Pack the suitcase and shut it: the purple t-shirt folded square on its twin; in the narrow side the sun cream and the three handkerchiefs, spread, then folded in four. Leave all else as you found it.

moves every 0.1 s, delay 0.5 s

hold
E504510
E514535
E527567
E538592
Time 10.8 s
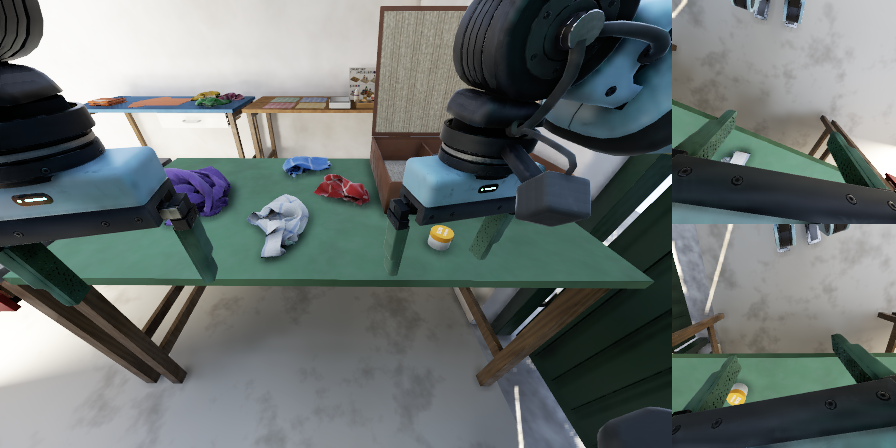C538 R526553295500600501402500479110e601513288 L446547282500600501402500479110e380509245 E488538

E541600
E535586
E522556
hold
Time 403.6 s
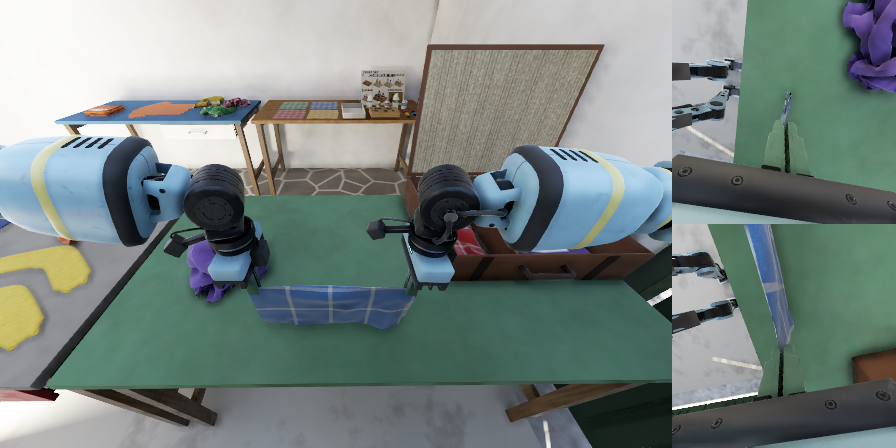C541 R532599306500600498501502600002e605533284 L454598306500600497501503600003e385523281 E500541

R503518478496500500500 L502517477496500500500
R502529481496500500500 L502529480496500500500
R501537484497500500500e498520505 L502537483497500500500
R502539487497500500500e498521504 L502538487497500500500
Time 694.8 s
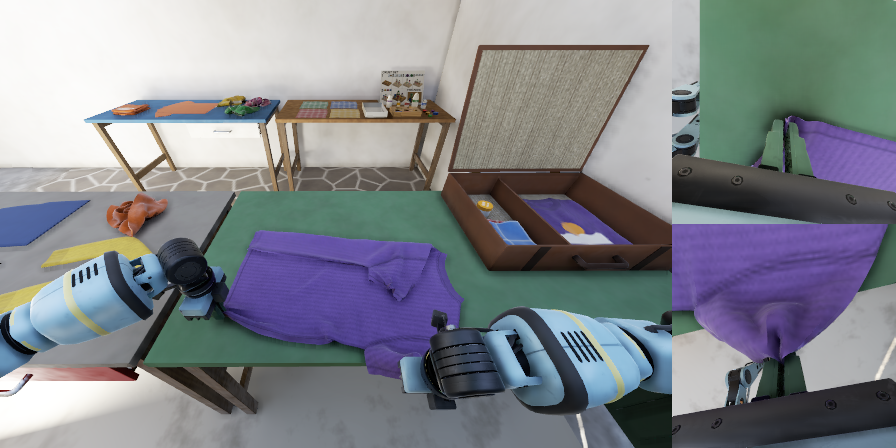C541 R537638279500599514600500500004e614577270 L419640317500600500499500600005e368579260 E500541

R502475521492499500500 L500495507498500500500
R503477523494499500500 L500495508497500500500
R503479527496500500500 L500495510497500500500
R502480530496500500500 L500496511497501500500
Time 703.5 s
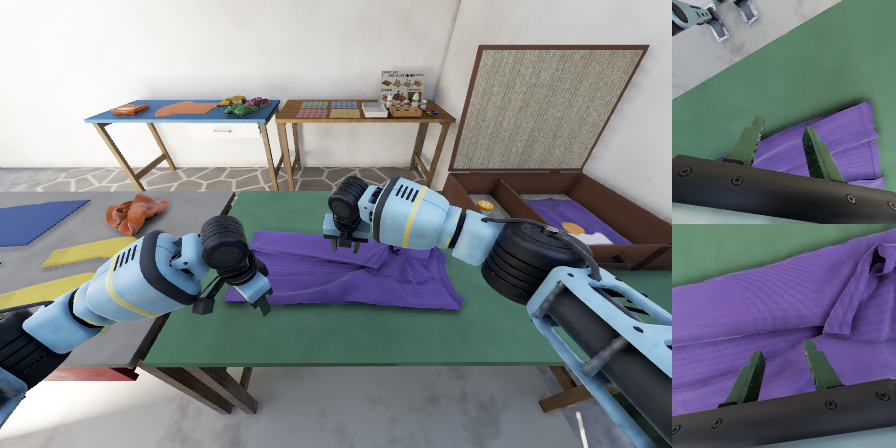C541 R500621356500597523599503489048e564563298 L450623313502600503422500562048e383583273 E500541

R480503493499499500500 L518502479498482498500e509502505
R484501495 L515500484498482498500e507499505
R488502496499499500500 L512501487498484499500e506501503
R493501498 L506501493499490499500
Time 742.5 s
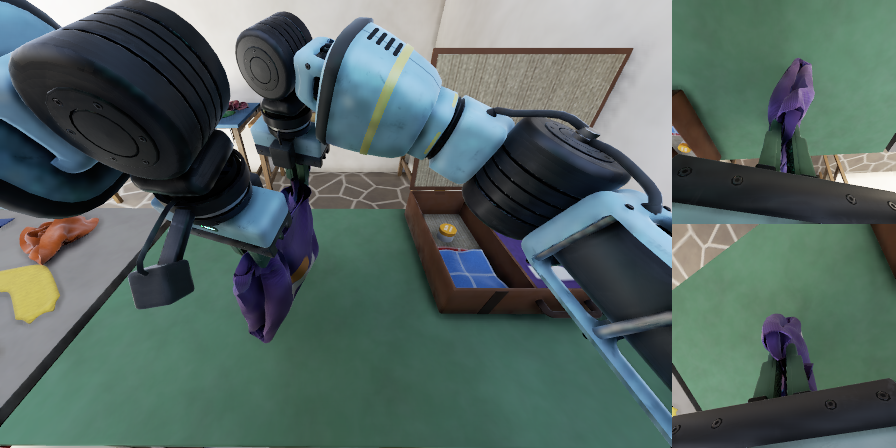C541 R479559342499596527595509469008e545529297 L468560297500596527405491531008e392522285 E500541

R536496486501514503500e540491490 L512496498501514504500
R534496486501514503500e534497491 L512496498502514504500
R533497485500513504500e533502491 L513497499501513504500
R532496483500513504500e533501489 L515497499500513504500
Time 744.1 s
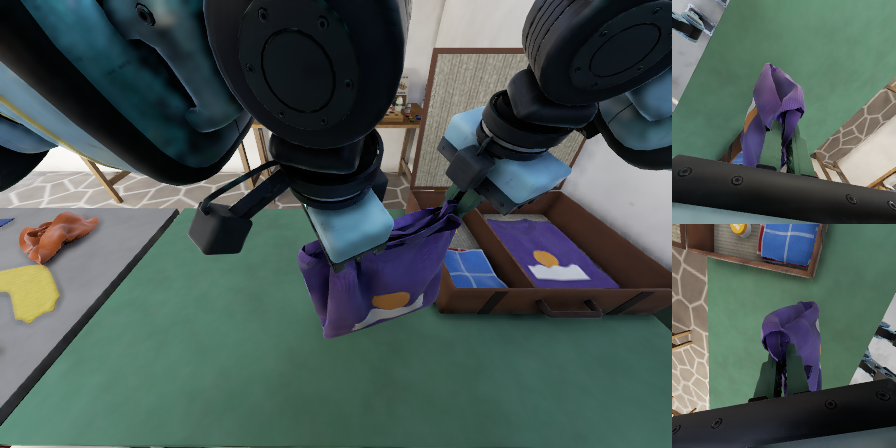C541 R539552311500595531539529413007e609522278 L494552295500595531461472588008e418512291 E500541

hold
hold
hold
B500499500
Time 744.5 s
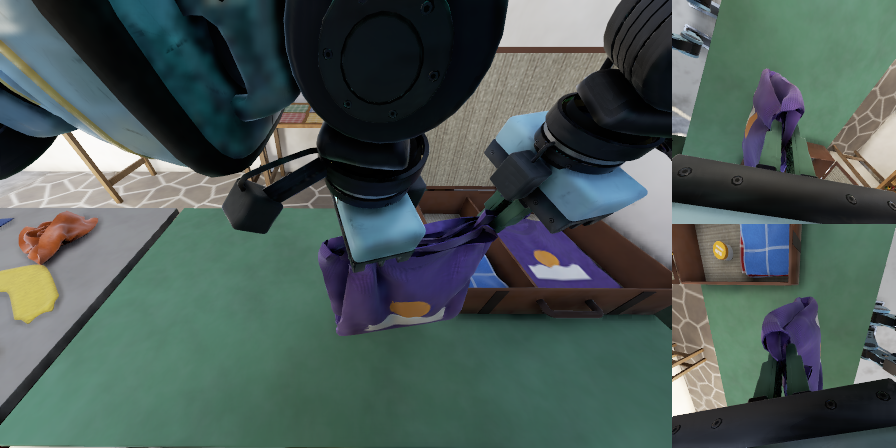C541 R547551304500595531521530407007e617523270 L500551294500595531479470593008e425508290 E500541

B501496499
B502492498
B503488497
B504484495
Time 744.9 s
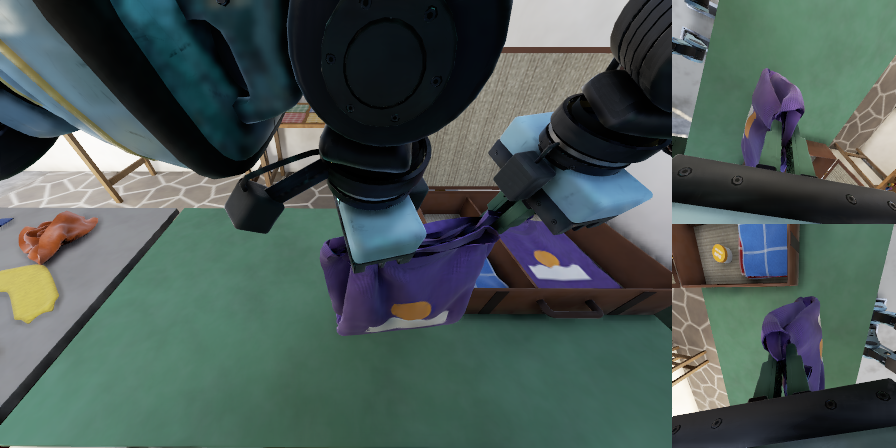C541 R547552304500595531520530407007e618524269 L500551294500595531480469593008e425508290 E500541

B505480494
B506477494
B507475494
B507472493
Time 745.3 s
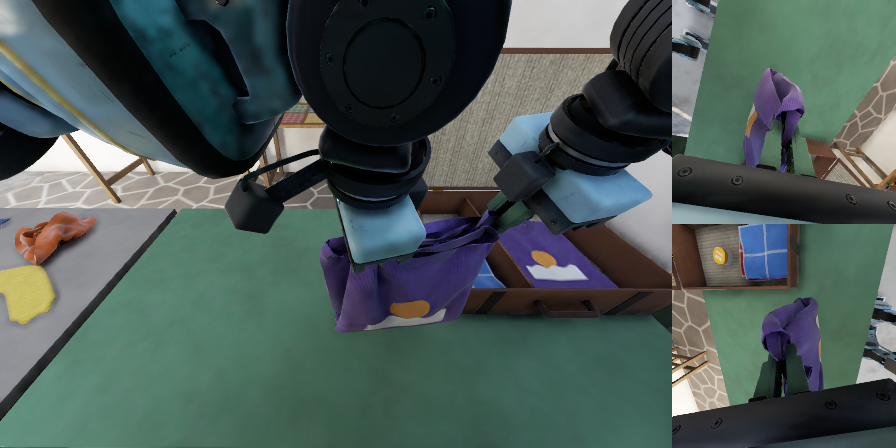C541 R547551304500595531520530407007e619524269 L500551294501595531480469593008e425508290 E500541

B508470492
B508467491
B509466491
B509464490
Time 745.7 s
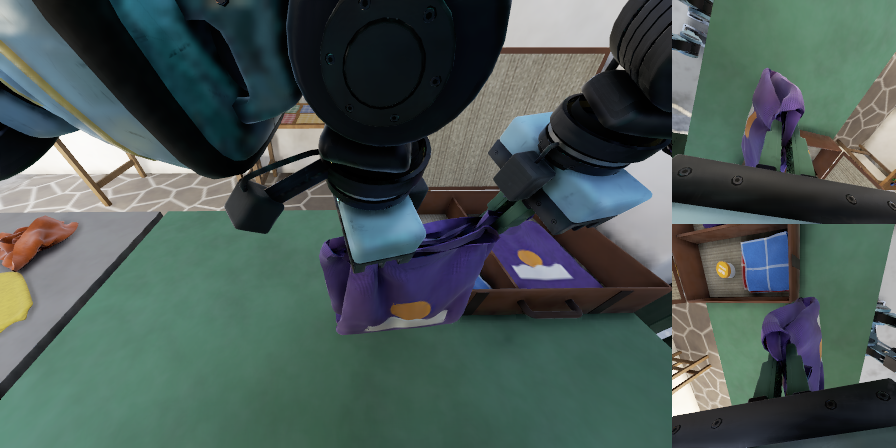C541 R547551304500595531520530407007e617524269 L500551294501595531480469593008e424508290 E500541

B510463490
B510462490
B510461490
B509461490
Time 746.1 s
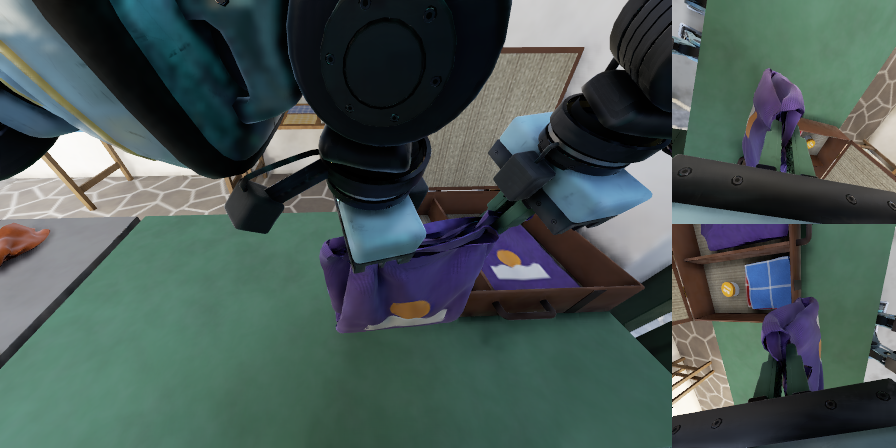C541 R547551304500595531520530407007e616523269 L500551294501595531480469593008e423508289 E500541

B509462490
B509463490
B509464490
B509465490
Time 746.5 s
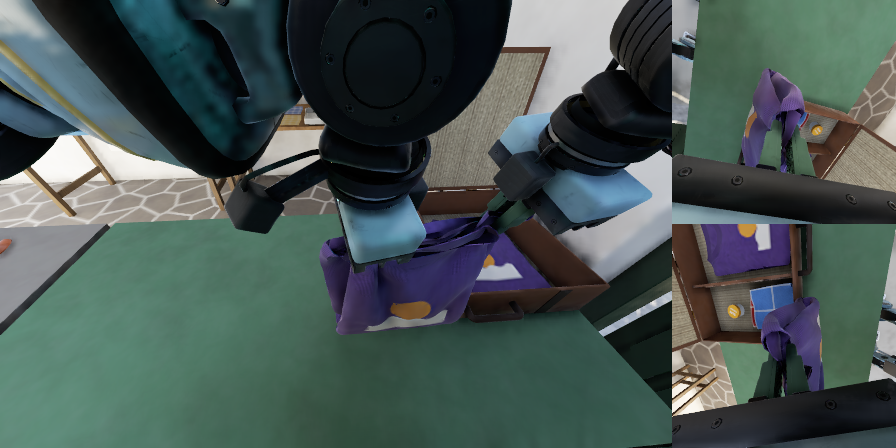C541 R547552304500595531520530407007e616523269 L500551294500595531480469593008e423508289 E500541

B509467491
B508469492
B507471492
B507474493
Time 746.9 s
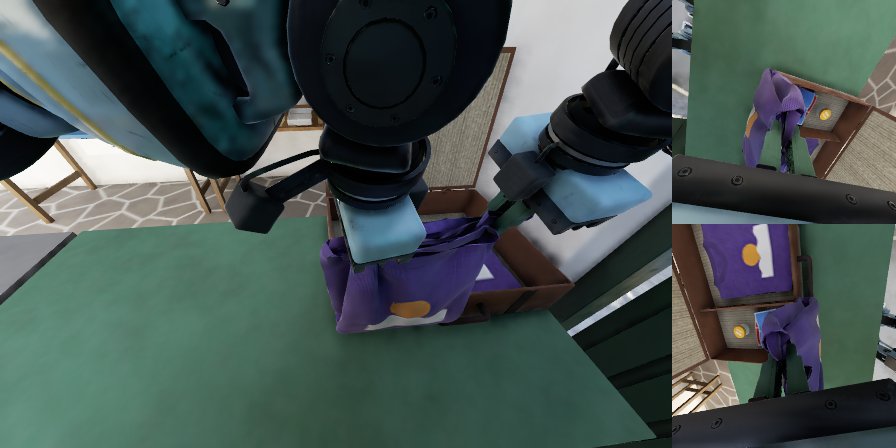C541 R547551304500595531520530407007e616524269 L500551294500595531480469593008e423508289 E500541

B506477494
B505480495
B504484496
B503487496
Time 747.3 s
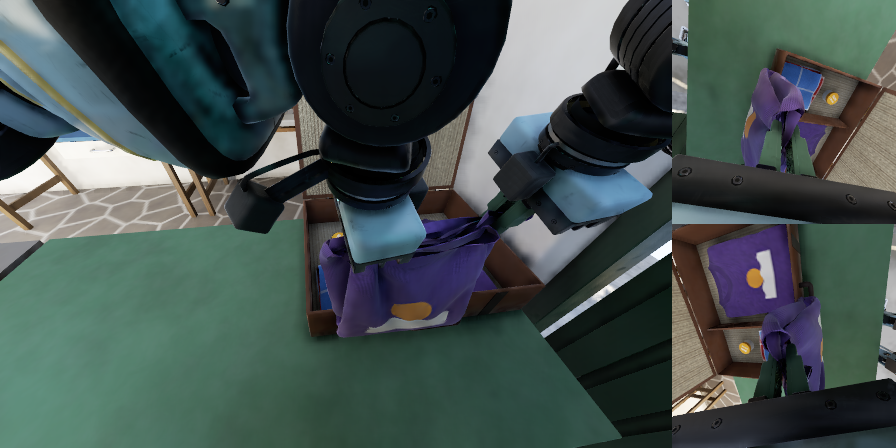C541 R547552304500595531520530407007e618524269 L500552294500595531480469593008e425508290 E500541

B502491497
B502494499
hold
hold
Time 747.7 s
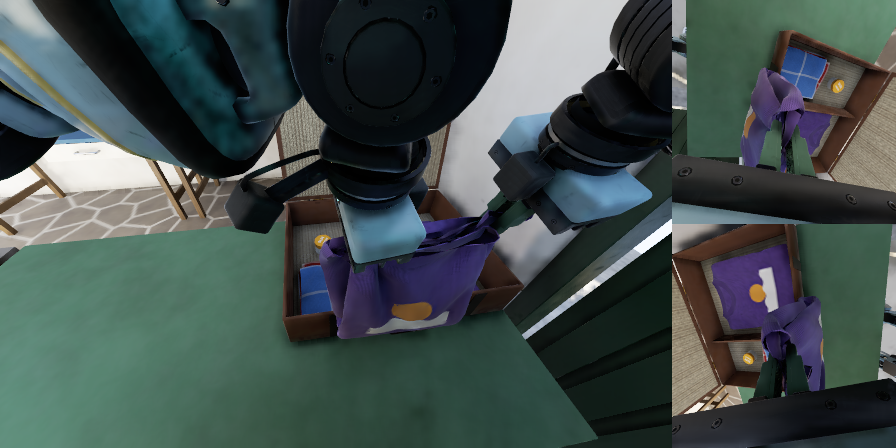C541 R547552304500595531520530407007e617523269 L500552294500595531480469593008e424508289 E500541

B500499499
B500498499
B501497499
R501500500 B501496499
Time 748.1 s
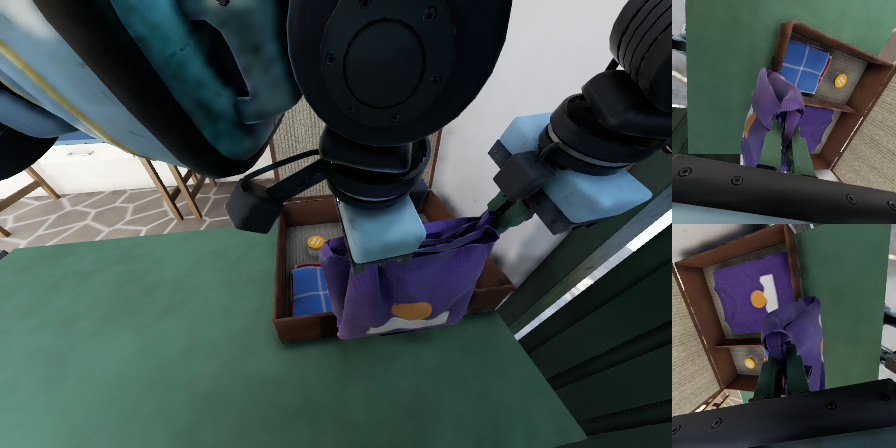C541 R547552304500595531520530407007e618524269 L500551294500595531480469593008e425508290 E500541

B501495499
B502494498
B502493498
B502493498
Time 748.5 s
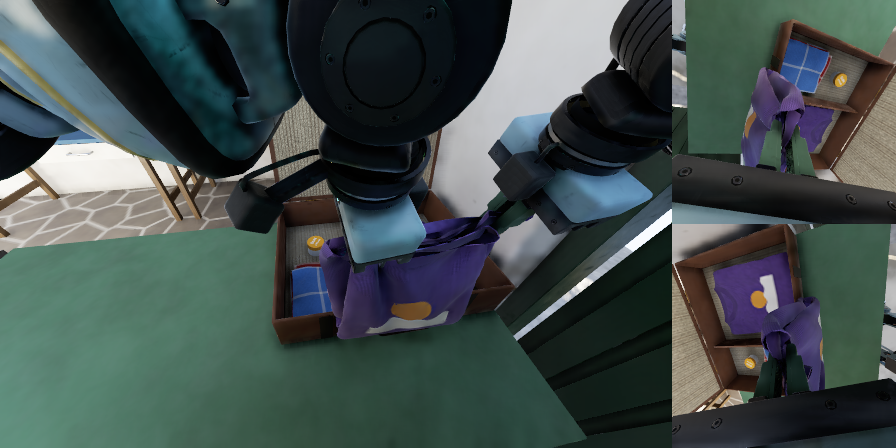C541 R547551304500595531520530407007e618524269 L500551294501595531480469593008e425508290 E500541

B502492498
B502492498
B502491498
B502491498
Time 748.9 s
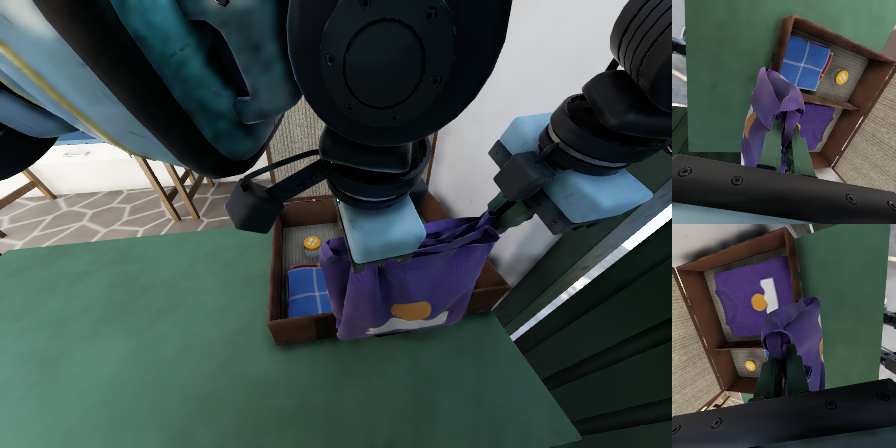C541 R547551304500595531520530407007e618524269 L500551294500595531480469593008e425508290 E500541

B503490497
B503490497
B503490497
B502490497
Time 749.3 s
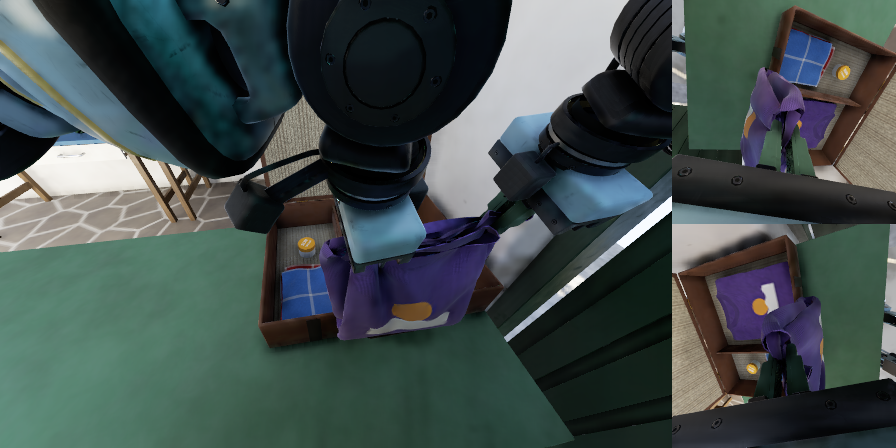C541 R547551304500595531520530407007e618523269 L500551294500595531480469593008e425508290 E500541

B502490497
B503490498
B503490498
B503490497
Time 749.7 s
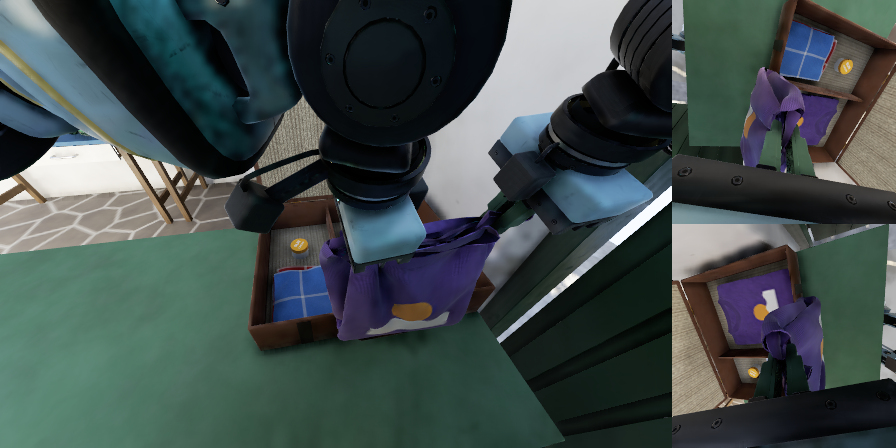C541 R547552304500595531520530407007e618523269 L500552294500595531480469593008e424508290 E500541

B503490497
B502490497
B502491498
B502491498
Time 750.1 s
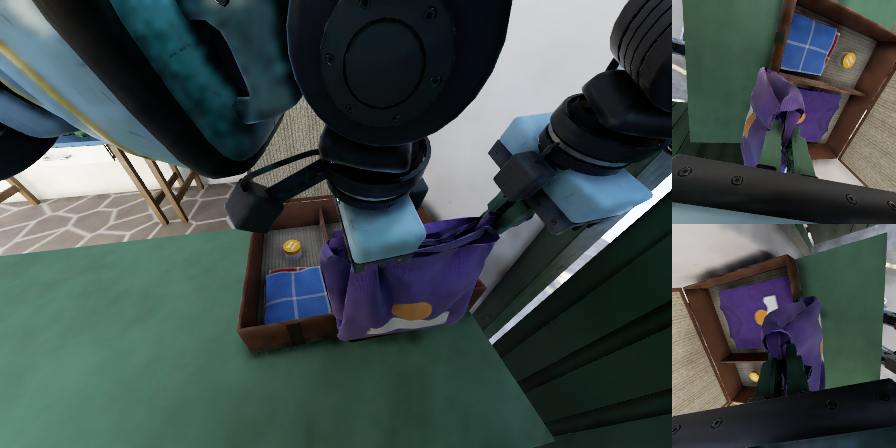C541 R547551304500595531520530407007e618524269 L500551294500595531480469593008e424508290 E500541

B502492498
B502493498
B502493498
B502494498
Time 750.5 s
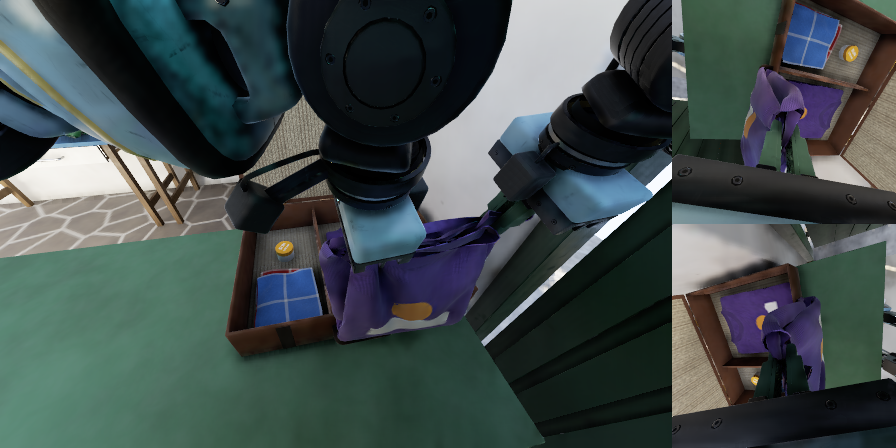C541 R547552304500595531520530407007e618523269 L500552294500595531480469593008e424508290 E500541

B501495499
B501495499
B501496499
B501497499
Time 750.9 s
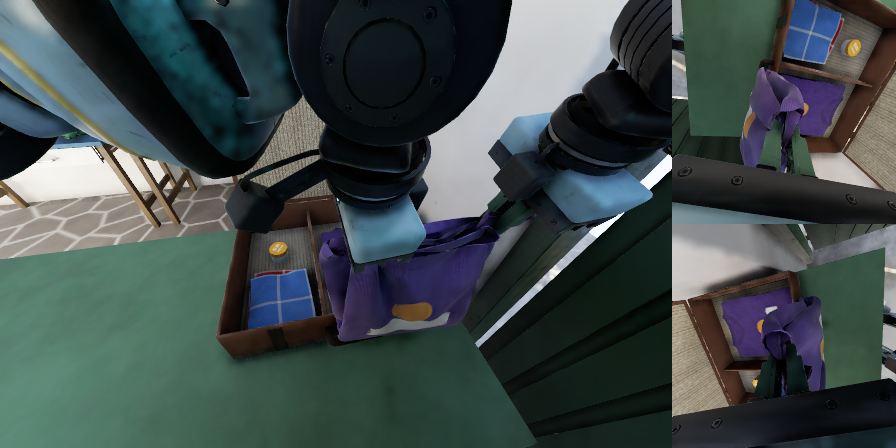C541 R547552304500595531520530407007e618523269 L500551294500595531480469593008e425508290 E500541

hold
hold
hold
hold
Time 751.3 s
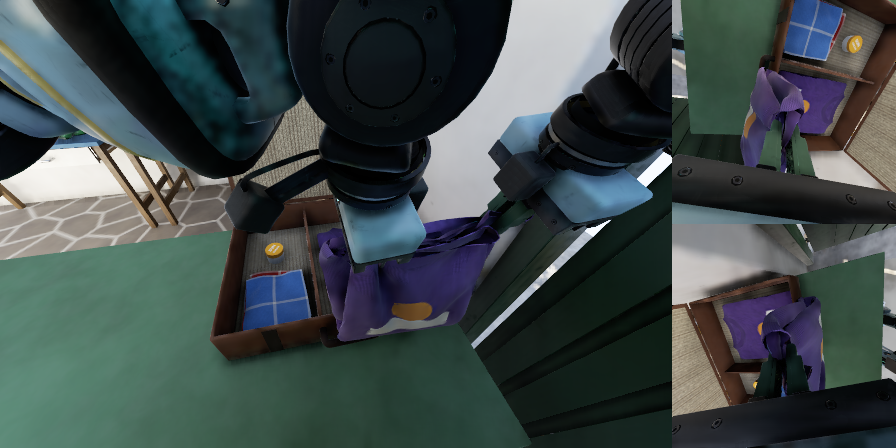C541 R547551304500595531520530407007e618524269 L500551294500595531480469593008e425508290 E500541

hold
hold
hold
hold
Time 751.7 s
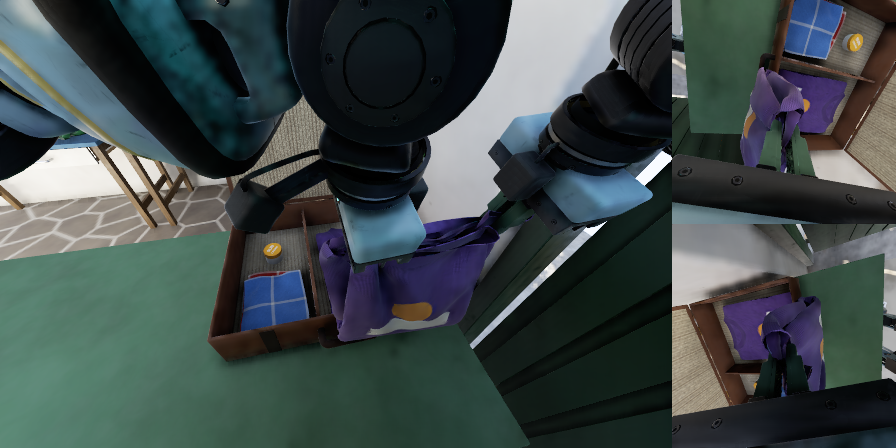C541 R547552304500595531520530407007e618524269 L500552294500595531480469593008e425508290 E500541

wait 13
R501506506499500500500 L501506507499500502500
R503513513 L502513515498500503500
R504518518498501499500 L503518520497500504500
R504519519 L503519522497500504500
R502518518 L502518520
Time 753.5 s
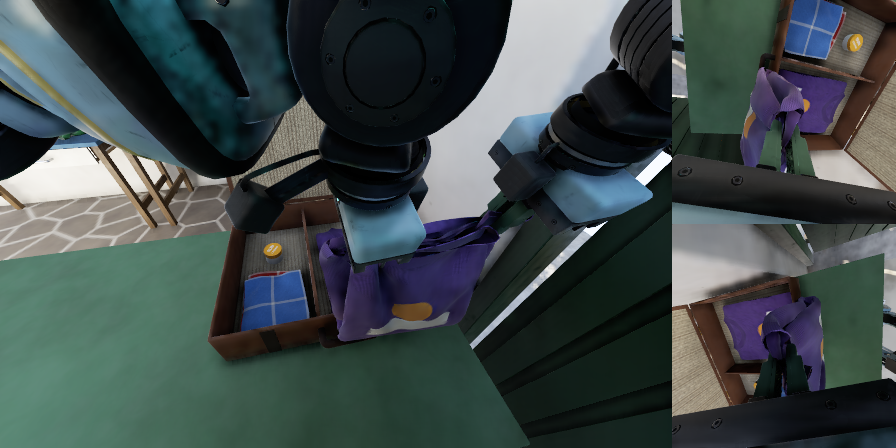C541 R547552304500595531520530407007e618523269 L500551294500595531480469593008e425508290 E500541

R501516517 L500517518
R500515517 L500515518
R501515517 L500515518
R501515517 L500515518
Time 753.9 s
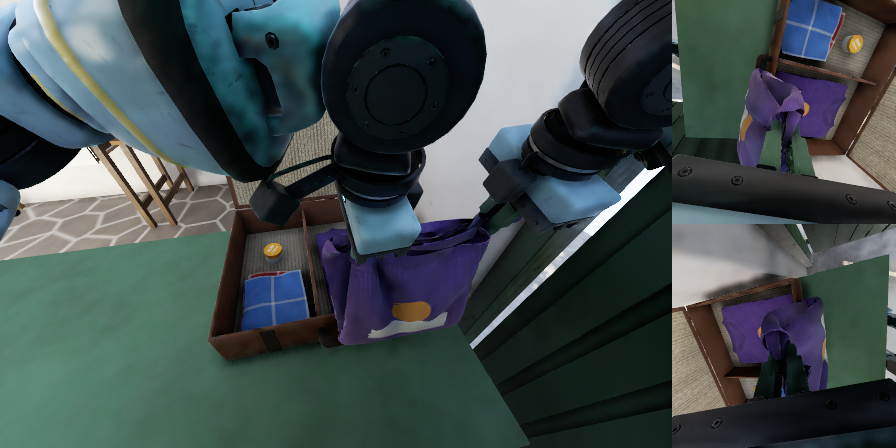C541 R548556309501596529520528406007e618526271 L501556300496596528480472594008e427512292 E500541

R500515517 L500516517
R499515517 L499516517
R498515517 L498515518e501506502
R497516517501501500500 L498516518501500500500
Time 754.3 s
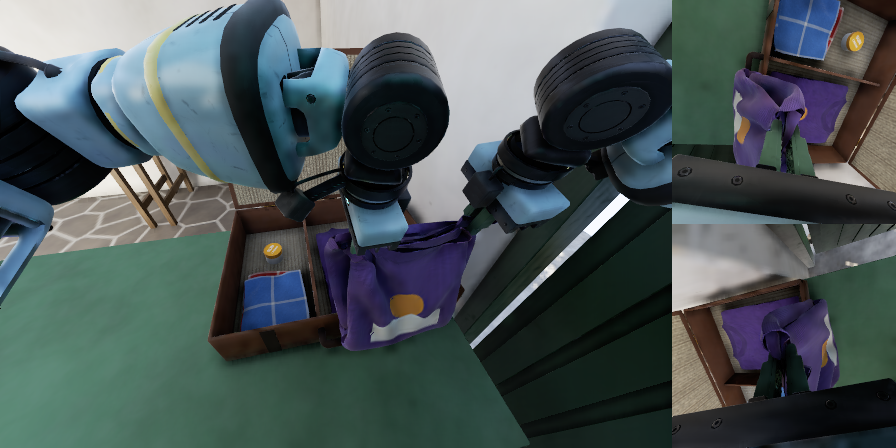C541 R549564317501596529520528406007e617531273 L501564309495596527481472594008e428517294 E500541

R497516516502501499500e496504505 L498515518503500500500
R497516517503500499500e495502505 L497516517503500501500
R497515517504500499500e494505506 L497516518503500501500
R497517517504500499500 L497517518503501501500
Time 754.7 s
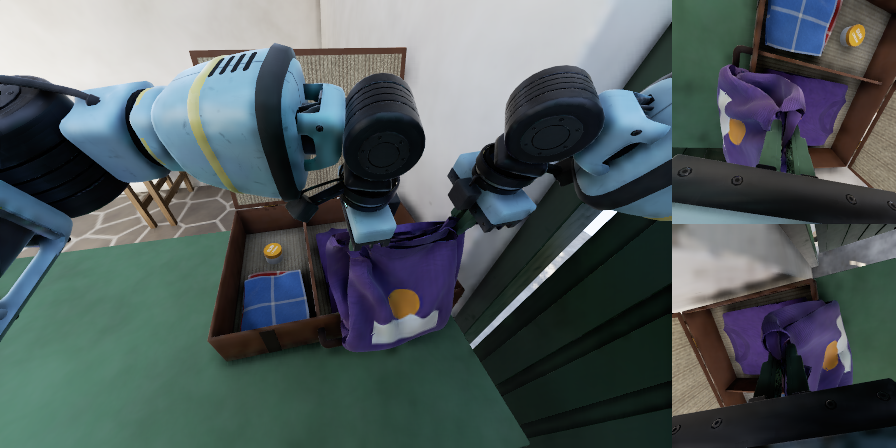C541 R549571324502596529520528406007e616534275 L501571316495596527481472594008e428522296 E500541

R497517517503501499500 L497517518503501500500
R498516518503501499500 L497517518503500500500
R497517518504500499500 L497517518503500500500
R497518518504500499500 L497517518503500501500
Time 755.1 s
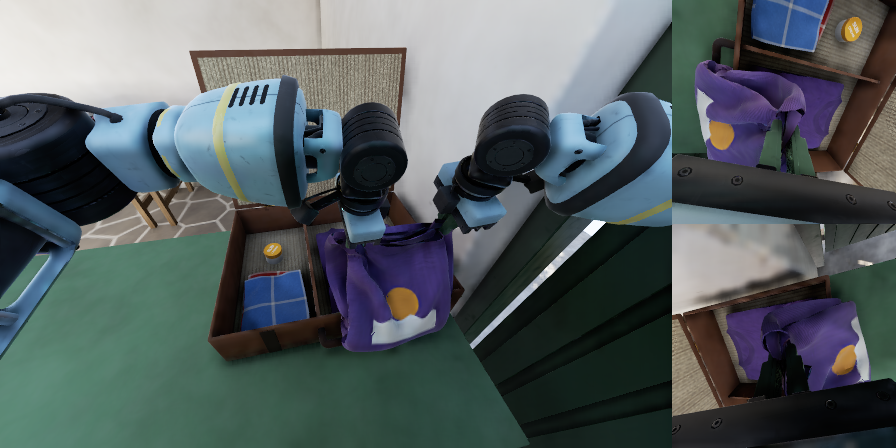C541 R548578332503595531520530407007e613536278 L500578324494595530481470593008e428525297 E500541

R496518518503500499500 L497518519503500501500
R496519519503501499500 L496520520503500501500
R495522521504501499500 L496522521504500500500
R495524523505500499500 L496524523504501500500
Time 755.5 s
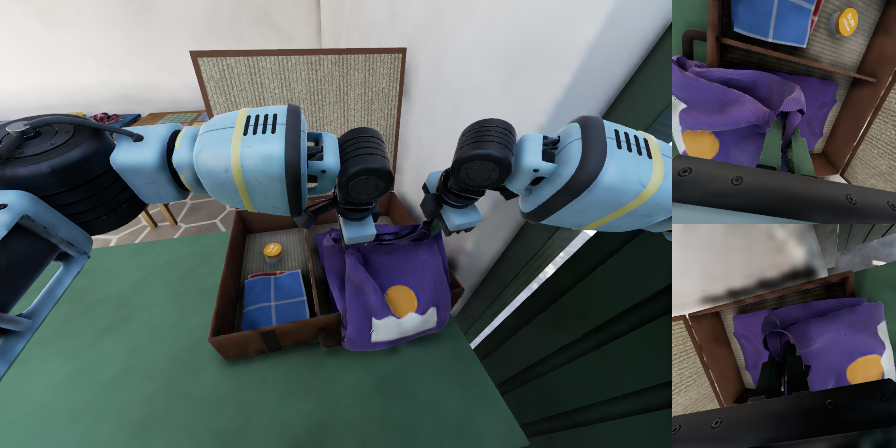C541 R547585339505593535521534408007e610540281 L498585332493594534481466592008e428530298 E500541

R496525523505500498500 L496525523504501501500e504512501
R496524522504500498500 L496524522504500501500e506511501
R495523521504501499500 L496522521504500500500
R496519517504501499500 L496520517503500500500
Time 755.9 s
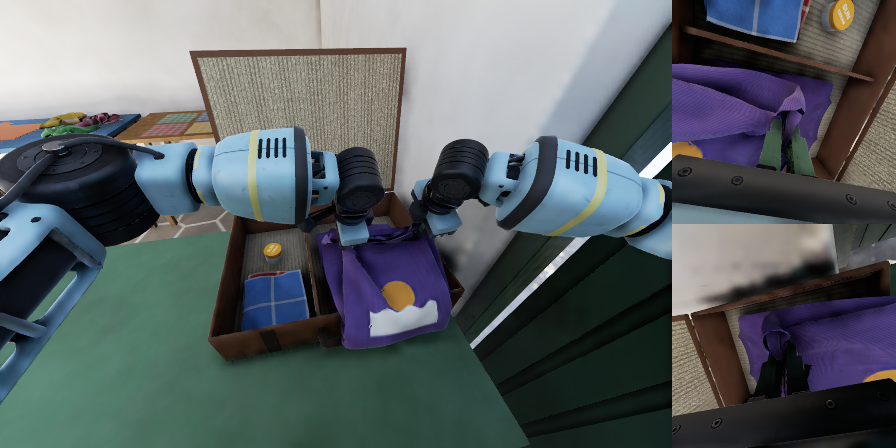C541 R545593347506592540521538410007e607544284 L497593341492592537481462591008e428535299 E500541

R497514513504500499500 L498514513503500501500
R499507507503500499500 L499507506503500501500
L500502501
R500499500501500500500
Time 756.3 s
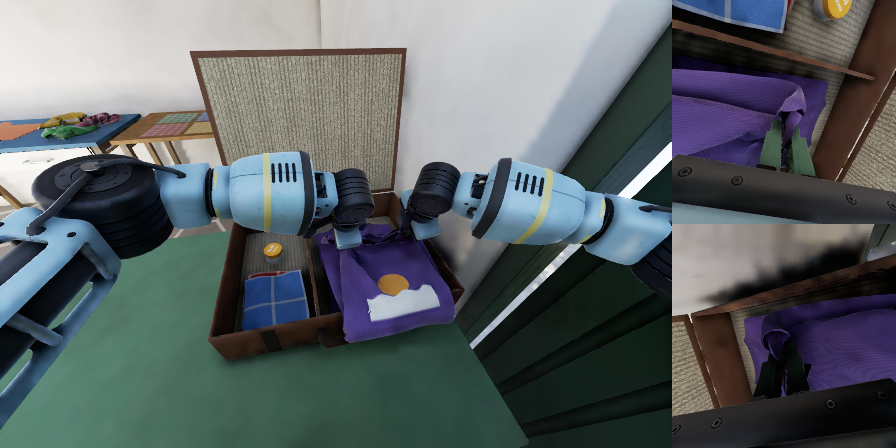C541 R543604357509589545522542412007e601550288 L495604351491590542482457588008e430541299 E500541

R500500500 L500500500
hold
hold
hold
